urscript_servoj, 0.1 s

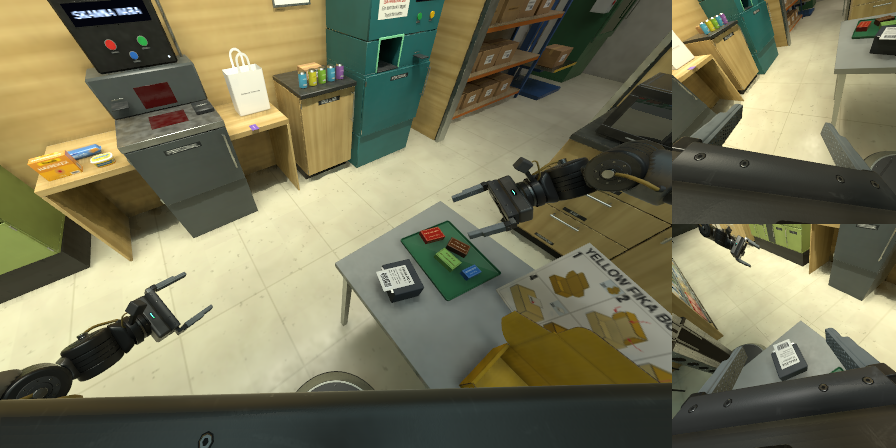R joints 92 69 -102 94 -45 47 -140, 502 -338 381, 3 83 -56, 100 -1 4, 110. L joints -3 81 -65 116 32 3 -156, 386 392 199, 77 -48 -41, -63 -65 -43, 110. Torso joints 916. Base. Camera 127 -1 807, 64 -1 -77, -2 -100 0
servoj([1.6059, 1.1974, -1.7767, 1.6464, -0.7923, 0.8228, -2.4364]) # right
rq_move(0) # right
servoj([-0.0519, 1.4060, -1.1276, 2.0159, 0.5557, 0.0499, -2.7231]) # left
rq_move(0) # left
set_torso([0.916])
set_base([0.000, 0.000, 0.0000])

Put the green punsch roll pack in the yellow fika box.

servoj([1.6064, 1.1991, -1.7774, 1.6453, -0.7934, 0.8250, -2.4388]) # right
servoj([-0.0505, 1.4047, -1.1269, 2.0194, 0.5532, 0.0452, -2.7254]) # left
set_base([0.002, 0.000, -0.0593])
